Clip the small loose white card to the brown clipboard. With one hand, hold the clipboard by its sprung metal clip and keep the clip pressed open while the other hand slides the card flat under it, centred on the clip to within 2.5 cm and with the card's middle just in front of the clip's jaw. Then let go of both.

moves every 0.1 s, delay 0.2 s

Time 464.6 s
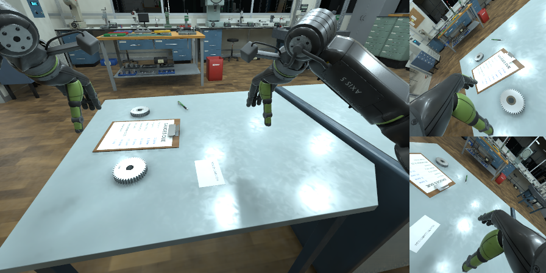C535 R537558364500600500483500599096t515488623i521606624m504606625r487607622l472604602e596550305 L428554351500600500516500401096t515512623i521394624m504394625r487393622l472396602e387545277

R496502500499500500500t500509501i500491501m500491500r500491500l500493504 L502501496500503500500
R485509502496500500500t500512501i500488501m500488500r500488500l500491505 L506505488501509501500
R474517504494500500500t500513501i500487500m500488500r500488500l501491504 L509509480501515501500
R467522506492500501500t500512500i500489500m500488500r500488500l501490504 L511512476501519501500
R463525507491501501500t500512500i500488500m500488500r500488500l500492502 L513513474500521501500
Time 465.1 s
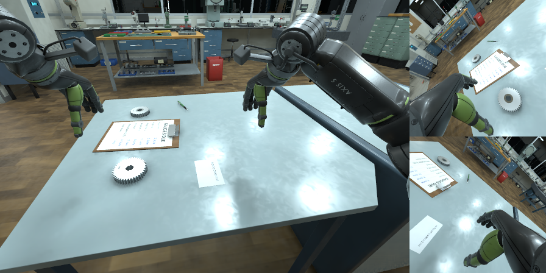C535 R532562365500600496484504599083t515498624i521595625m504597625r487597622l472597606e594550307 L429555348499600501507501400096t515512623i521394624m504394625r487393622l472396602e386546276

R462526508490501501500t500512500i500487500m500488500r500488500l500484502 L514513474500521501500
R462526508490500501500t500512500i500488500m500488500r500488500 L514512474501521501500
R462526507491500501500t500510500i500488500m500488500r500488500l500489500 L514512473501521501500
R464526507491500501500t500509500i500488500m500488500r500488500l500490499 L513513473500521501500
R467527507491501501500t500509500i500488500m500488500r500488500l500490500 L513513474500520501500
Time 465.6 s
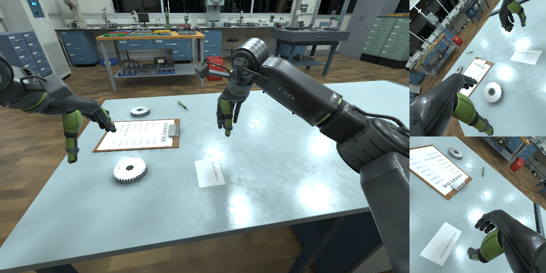C535 R512576369499597478484522596046t515516625i521576625m504578625r488578622l472578610e578553315 L436563334497600503468502405096t515512623i521394624m504394625r487393622l472396602e379553269

R473529506492501501500t500510500i500495500m500495500r500495500l500495500 L514512474500520501500
R482526503496500501500t500506500i500496500m500494500r500494500l500495500 L514513474500521501500
R491523501t500504500r500497500 L514513474501521501500
R496522500500500500500t500502499m500499499 L515512474501521501500e495505490
R499518500t501509498i500495499m500498499 L515512474500521501500e496505492
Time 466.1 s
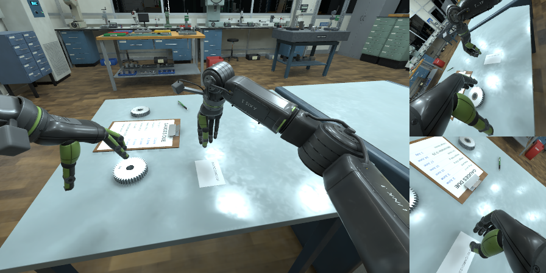C535 R498592372497594465484534593020t515529625i521563626m504563626r488563622l472566609e561559319 L444571319497600506431502427096t515512623i521394624m504394625r487393622l472396602e374560261

R500509499t500502500i500498500m500499500 L514513474500521501500
R501502499t500506499i500496499m500497500 L514513475501521501500
Rt499497501i500502500m500500501 L513512475501520501500
L513512475500520501500
Rt500497501m500501500 L512511477500518501500
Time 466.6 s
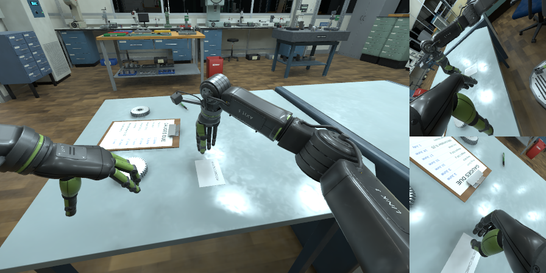C535 R497597372497594465484534593011t515535624i521559625m504561625r488563622l472565609e561561319 L451578306497600509410501456096t515512623i521394624m504394625r487393622l472396602e373563258

L510508482500514501500
Ri500501500 L506504491
L502501497500502500500
hold
hold
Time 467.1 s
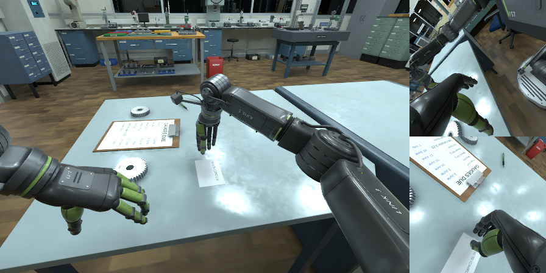C535 R497597372497594465484534593016t515532625i521562625m504562625r488563622l472565609e561561319 L455582298498599510402500479096t515512623i521394624m504394625r487393622l472396602e373566258

hold
hold
R501498499 L501498499
hold
R501498499 L502498499
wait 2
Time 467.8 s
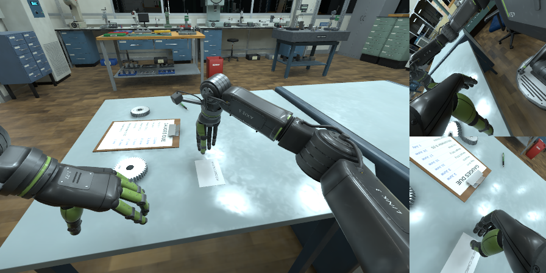C535 R497597372497594465484534593016t515532625i521562625m504562625r488563622l472565609e561561319 L455582298498599510402500479096t515512623i521394624m504394625r487393622l472396602e373566258

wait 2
Li501500500r500516501l500505502
Li502500500m501500500r500543492l502529507
Li502500500m502500500r502562465l506558491
Lr503547448l507558463
Ll505531455
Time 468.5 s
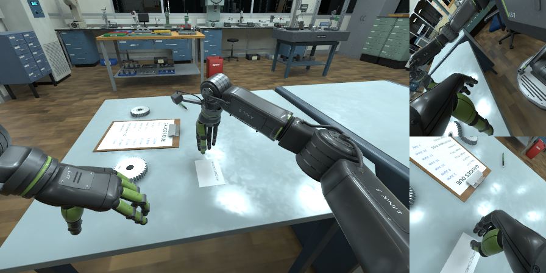C535 R497597372497594465484534593016t515532625i521562625m504562625r488563622l472565609e561561319 L455582298498599510402500479096t515512623i522395624m505394625r487426618l473416608e373566258

Ll501507471
Ll500499488
Rm500496500 Lr500499496l500500495
Rm501485492
Rm501485492
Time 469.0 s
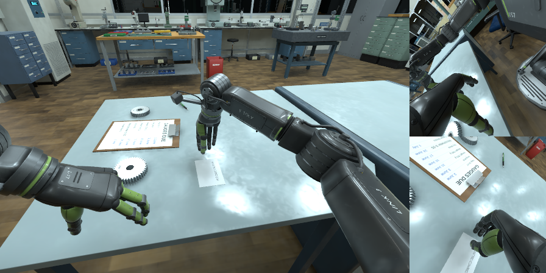C535 R497597372497594465484534593016t515532625i521562625m504562625r488563622l472565609e561561319 L455582298498599510402500479096t515512623i523394624m506394625r490461570l479461562e373566258

Rm501486491 Lr500500499l500500499
Rm500490492
Rm500493493
Rm499495494
Rm500497495
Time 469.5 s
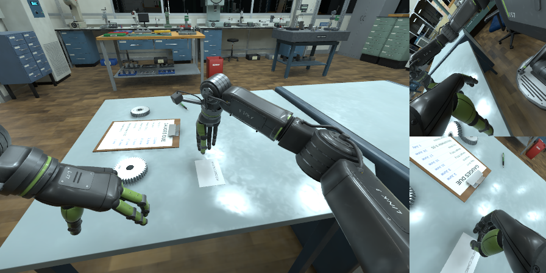C535 R497597372497594465484534593005t515531625i521562625m505541613r488563622l472565609e561561319 L455582298498599510402500479096t515512623i523394624m506394625r490460566l478461560e373566258

Rm500498495
hold
hold
R501507500
R501514500
R501514500
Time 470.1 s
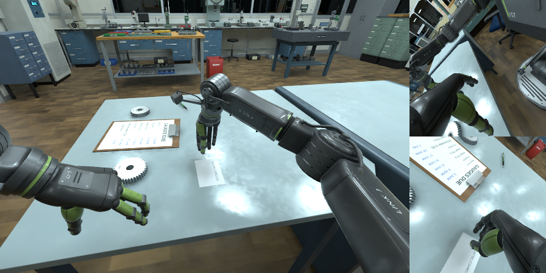C535 R497597372497594465484534593003t515532625i521562625m505537605r488563622l472565609e561561319 L455582298498599510402500479096t515512623i523394624m506394625r490460566l478461560e373566258

R501510500
R500509500
R500509499
R501505499
hold
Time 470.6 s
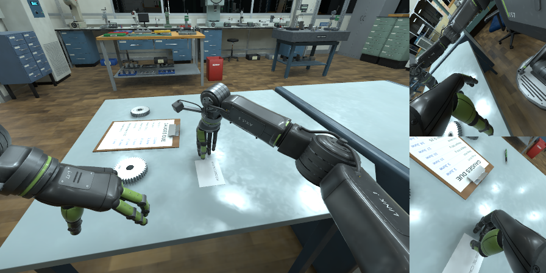C535 R497603372497594465484534593003t515532625i521562625m505537605r488563622l472565609e562565319 L455582298498599510402500479096t515512623i523394624m506394625r490460566l478461560e373566258

R501502499
hold
R501502498
R502502492i500502501
R504502486
R504502483
R504502482
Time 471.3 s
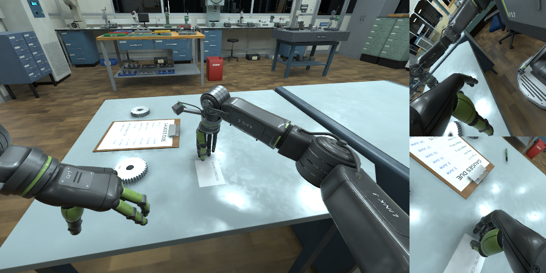C534 R497604371497594466484534593002t515532625i521560625m505537605r488562622l472565609e564566319 L455582298498599510402500479096t515512623i523394624m506394625r490460566l478461560e373566258

R505502474
R507502465
R508502460
R509502459e521508493
R508502459e518509493
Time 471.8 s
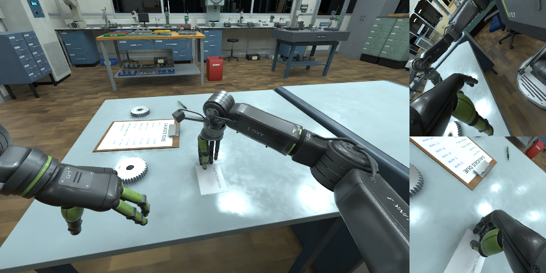C534 R499604358497594466484533593002t515532625i521560625m505537605r488562622l472565609e573568316 L455582298498599510402500479096t515512623i523394624m506394625r490460566l478461560e373566258

R508502460
R507502463
R506502467
R505502480
R502502491
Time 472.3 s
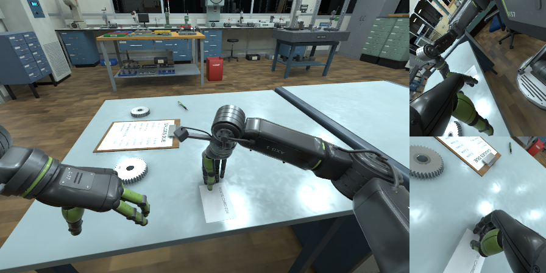C534 R503605338497594466484533593002t515532625i521560625m505537605r488563622l472565609e582571313 L455583298498599510402500479096t515512623i523394624m506394625r490460566l478461560e373566258

R501502497
hold
R501502496 Lt500495501i501504501m500505500
R502502490 Lt500491502i500507502r500500499
R504502483 Lt500497501i500503501r499500500
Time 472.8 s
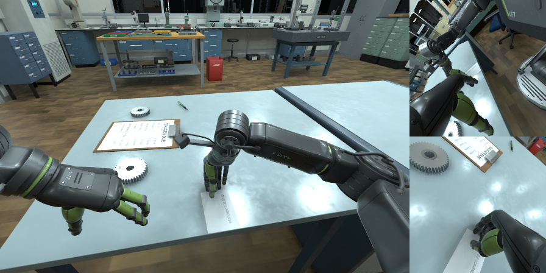C534 R503605335497594466484533593002t515532625i521560625m505537605r488562622l472565609e582571313 L455582298498599510402500479096t515511623i523396625m506395625r490460566l478461560e373566258

R505502479
R505502478
R504502479
R504500483 L502500500r501500500
R502491494 L512502500499500500500
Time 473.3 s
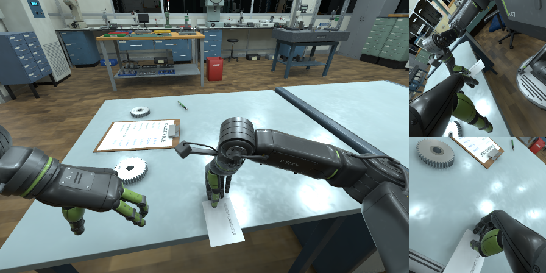C534 R505605326497594466484533593002t515532625i521560625m505537605r488562622l472565609e584571312 L455582298498599510402500479095t515508624i524399626m506399625r489460566l478461560e373566258

R499482507500500500500 L524506501
R495480522504498502500 L538509503498501500500
R492483534508496503500 L548512504
R489487545512495504500 L553513504498501499500
R487490552516494506500 L553514503498501499500
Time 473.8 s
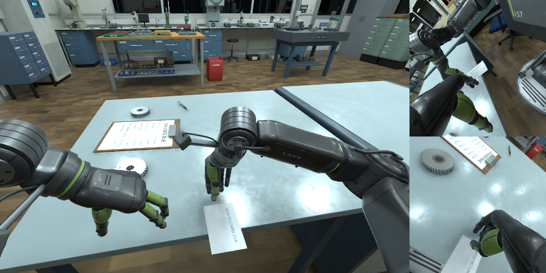C534 R504599330496595469482530594003t515532625i521562625m505537605r488563622l472565609e584569313 L468586299498600508402500480095t515508624i523399626m506399625r490460566l478461560e378567267

R486492555517493507500 L553514503498501499500
R486493555517493506500 L553513503498501499500e543503533
R485493556517493506500 L552513504498501499500
R485493556517493507500 L550513504498501499500
R486493555518493507500 L540510502498501499500
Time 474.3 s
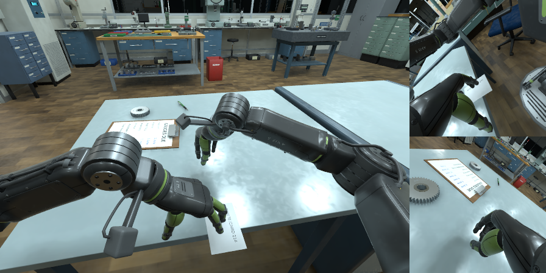C535 R496594360489599495468501595003t515532625i521562625m505537605r488563622l472565609e580567314 L496594300499600503402499482095t515508624i523399626m506399625r490460566l478461560e399570288

R486493555518494506500 L528507501
R485493555517494506500 L514503501500500499500
R485494556517493507500 L504500500
R485494555518493507500
R486494553517494506500
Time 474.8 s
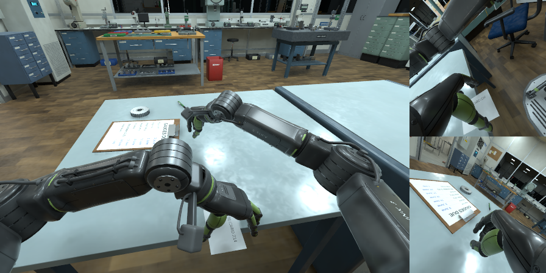C535 R488590392477595522458470586003t515532625i521562625m505537605r488563622l472565609e571569316 L512598301499600500401499483095t515508624i523399626m506399625r490460566l478461560e416572296

R489495543514495505500
R491496531511496504500e474493503
R496496517507498503500e486491502
R499496506e495494501
hold
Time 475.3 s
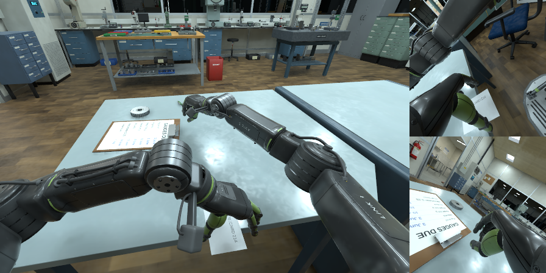C535 R482588416466585541453447571003t515532625i521562625m505537605r488563622l472565609e556569319 L512598301500600500401500483095t515508624i523399626m506399625r490460566l478461560e416572296

R500499499 L500499499
hold
hold
R499499498
R498499498 L499499499
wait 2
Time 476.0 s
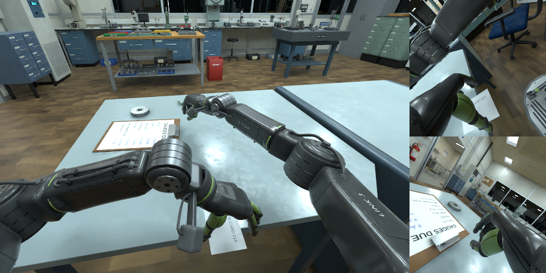C535 R482588417465584542454446570003t515532625i521562625m505537605r488563622l472565609e555567319 L512598301500600500401500483095t515508624i523399626m506399625r490460566l478461560e416572296

hold
Rt503501500i500503501m500501501
Rt525512497i501522502m500512511r500504501
Rt544529486i503552493m499549524r498525503l497509501
Rt545546470i505567478m499584515r496555496l492527497
Rt522553458i504552475m499597484r496569479l488543488
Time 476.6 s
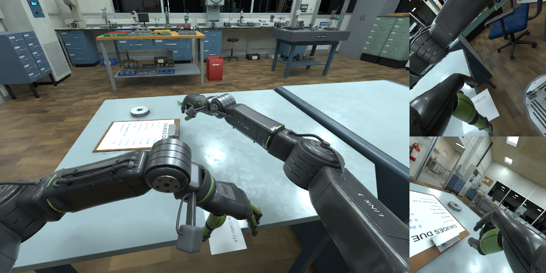C535 R481588417465584542454446570008t531538624i522576627m505545613r487566623l472565609e555567319 L512598301500600500401500483095t515508624i523399626m506399625r490460566l478461560e416572296

Rt497546462i502526481r498548478l491545478
Ri501509492r499523484l495527483
Rt493509493i500502498m500502498r499509492l499509492
Rt497494506i494483514m500482513r500498502l499502497
Rt495479513i491450527m500435519r501465517l502482510
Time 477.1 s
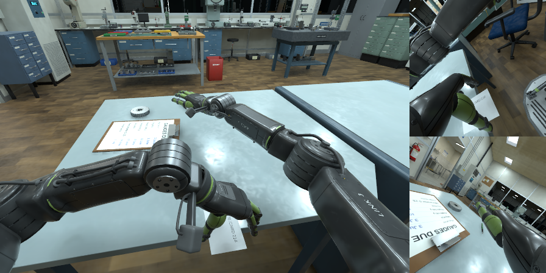C535 R481588417465584542454446570028t559602574i526640601m504650605r483639603l460618590e555567319 L512598301500600500401500483095t515508624i523399626m506399625r490460566l478461560e416572296

Rt485466512i492421522m501405488r505416506l510443510
Rt472457502i497431508m502420455r507409464l517425483
Rt471461494i500462499m501461453r506442447l514444460
Rt479475493i500490498m501492475l511479465
Rt490491496i500496499m501499493
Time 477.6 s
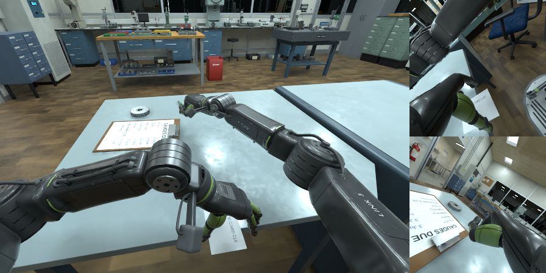C535 R481588417465584542454446570000t532556585i517552626m505544581r490541580l475541578e555567319 L512598301500600500401500483095t515508624i523399626m506399625r490460566l478461560e416572296

Rt497498498i500497499r500500496l501500494
Rt498498499i500495499 L500504499
Rl500500497 L500512499500501500500
L500518498500502500500
L500519498
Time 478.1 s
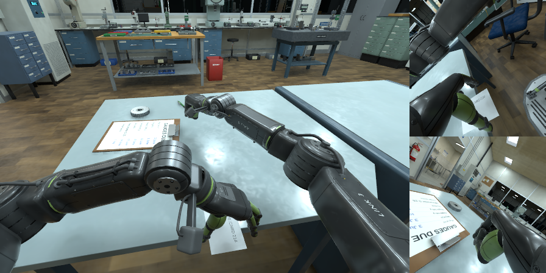C535 R481588417465584542454446570000t522545581i517548625m506543575r490540566l478539560e555567319 L512599301500600500401500483095t515508624i523399626m506399625r490460566l478461560e416573296

L500518499
L500517499
L500512499
L499506499
hold
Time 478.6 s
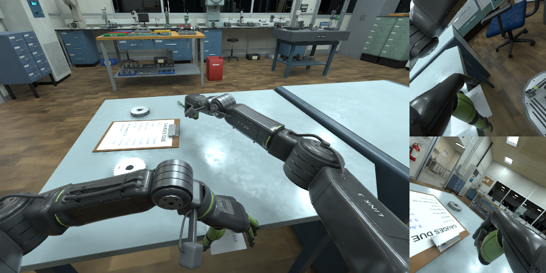C535 R481588417465584542454446570000t521544581i517548624m506543575r490540566l478539560e555567319 L512610301500600500401500485095t515508624i523399626m506399625r490460566l478461560e415580294

hold
hold
Lt500490500i500510500m500511500
Lt500497501i500501500m500502500
Lt500495501i500501500m500502500r500500497l501499498
Lt500499499i500502499m500505500r499500500l501500500
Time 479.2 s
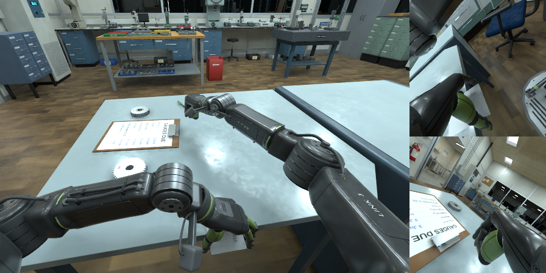C535 R481588417465584542454446570000t521544581i517548624m506543575r490540566l478539560e555567319 L512610301500600500401500485082t515502625i523405626m506405625r490460566l478461560e415580294

Lt500493499i500507500m500505500
Lt500500499i500503500m500505500l500500501
Lt500498500i500503500
Lt500498500i500501500m500502500
Lt500494500i500502500m500503500r500500497l500500498
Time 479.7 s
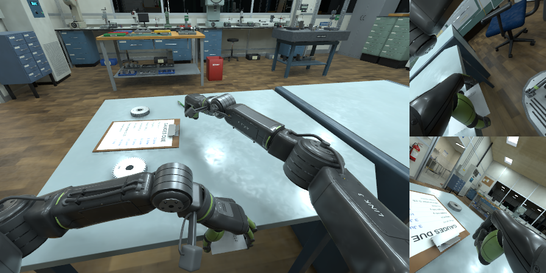C535 R481588417465584542454446570000t521544581i517548624m506543575r490540566l478539560e555567319 L512610301500600500401500485076t515499625i523407626m506409625r490460566l479461560e415580294

hold
Lt500496500i500504500m500503500l501500497
Lt500497500i500505500m500503500r500500497
Lt500498500i500504500l501499498
Lr500499498l500499498
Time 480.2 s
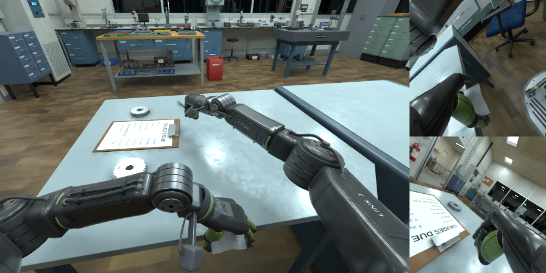C535 R481588417465584542454446570000t521544581i517548624m506543575r490540566l478539560e555567319 L512610301500600500401500485069t515495625i523410626m506413625r490460563l479461557e415580294

Ll500499499
L500494499t500499500r500499501l500500501
L500483499
L497474502i500501500r500500502l501501502
L491471507t501500500
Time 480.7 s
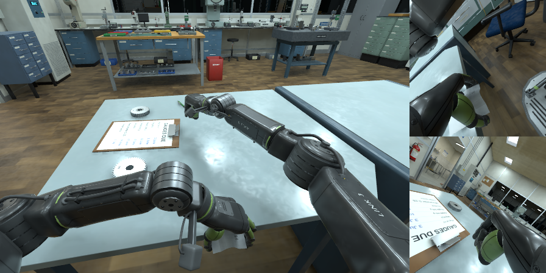C535 R481588417465584542454446570000t521544581i517548624m506543575r490540566l478539560e555567319 L512609301500600500401500485067t515494624i524411626m506414625r490459562l478460556e415580294

L484472514r500500502
L478473519l500500501
L472475523501500500500t500499500
L466479526504500500500
L461484529507501501500
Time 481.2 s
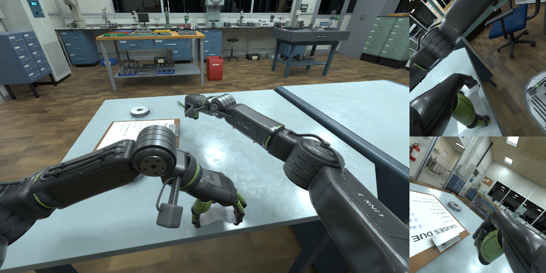C535 R481588417465584542454446570000t521544581i517548624m506543575r490540566l478539560e555567319 L504594308500600500401500485068t516495624i524411625m506414625r490459564l479461558e411572294

L456487531509501502500e473492485
L453489533511501502500l500500501e473493483
L452489534511501501500
L454491535511501501500
L457494539511501502500
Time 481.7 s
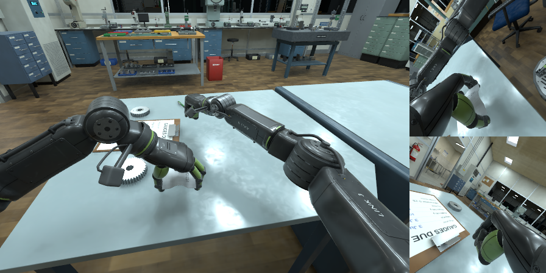C535 R481588417465584542454446570000t521544581i517548624m506543575r490540566l478539560e555567319 L479586328498598518401501486068t516495624i524411625m506414625r490459564l478461559e395568285

L461496542511501502500
L465499545512501502500
L468502548513501502500
L473506550513501502500
L477508552513501502500e510503508
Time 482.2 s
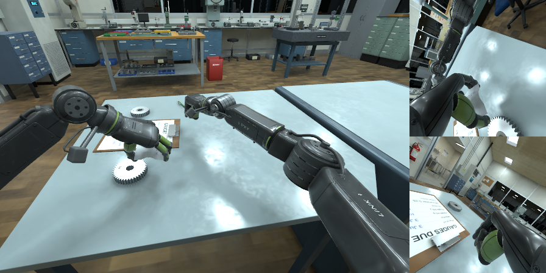C535 R481588417465584542454446570000t521544581i517548624m506543575r490540566l478539560e555567319 L460585350497593536401501488068t516495624i524411625m506414625r490459564l478461559e391568282

L481510554513501502500e515502512
L483510555513501502500e520503514
L485512555513501502500
L486513552513501502500
L489514546512501501500
